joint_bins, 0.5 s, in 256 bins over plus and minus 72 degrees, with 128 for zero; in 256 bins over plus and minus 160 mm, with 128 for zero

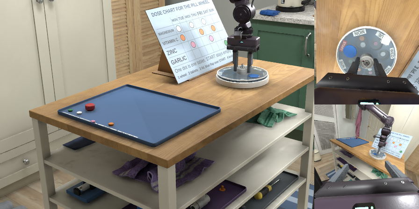R joints -8 48 -5 92 -75 34 165, 355 -198 184, 9 97 -23, 96 -2 28, 110. L joints 62 29 -85 56 -69 -14 90, 535 209 50, 0 0 -100, 41 91 0, 41. Torso joints 893. Base. Camera -1182 375 564, 93 9 -36, 8 -100 -4

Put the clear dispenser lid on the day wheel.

128 128 128 128 128 128 128 255 128 129 128 129 128 127 129 130 128 128 128 128
